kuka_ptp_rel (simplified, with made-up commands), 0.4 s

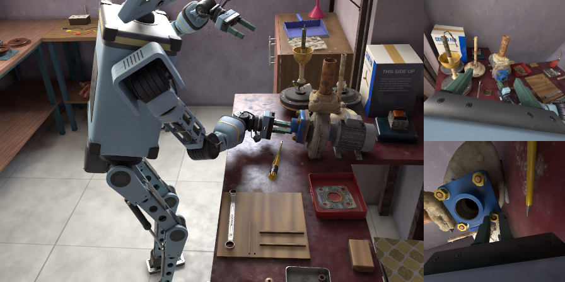R joints 43 -2 -52 66 -65 -69 4, 595 -72 827, 92 -37 -16, -14 7 -99, 18. L joints 65 55 -28 130 -110 58 14, 491 167 1180, 64 -67 -39, -72 -69 0, 90. Torso joints 472. Base. Camera -49 -1456 1773, 18 82 -55, 97 -25 -6

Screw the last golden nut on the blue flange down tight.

R: PTP_REL {A1 0.50, A2 -0.10, A3 -0.52, A4 -0.39, A5 0.63, A6 -0.68, A7 -4.72}
R: GRIP(33.4)
L: PTP_REL {A1 -0.11, A2 0.12, A3 0.09, A4 -0.14, A5 0.21, A6 -0.16, A7 -0.23}
